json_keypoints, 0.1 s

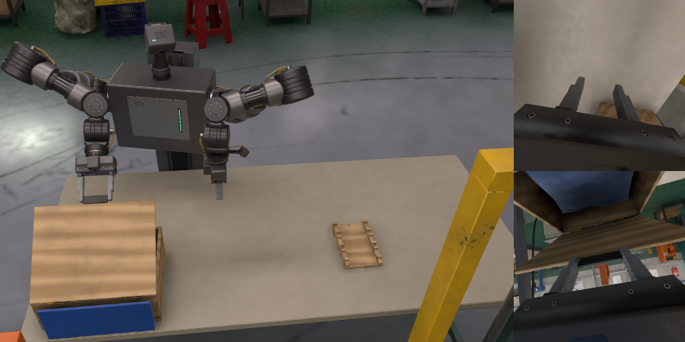R 567 -64 290, 81 19 -56, -23 97 0, 70. L 407 268 221, 0 0 -100, 97 23 1, 49. Base. Camera 1569 519 1259, -77 -9 -63, -12 99 1
{"right": {"points": [469.8, -86.5, 357.0, 576.7, -108.0, 289.6, 556.4, -20.3, 289.6]}, "left": {"points": [406.5, 267.6, 340.9, 440.7, 275.7, 221.0, 373.4, 259.8, 220.7]}, "base": [0.0, 0.0, 0.000]}

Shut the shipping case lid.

{"right": {"points": [459.4, -93.1, 337.1, 564.2, -111.6, 267.6, 545.3, -30.0, 267.8]}, "left": {"points": [406.5, 266.2, 341.1, 440.8, 274.5, 221.3, 373.5, 258.6, 221.0]}}
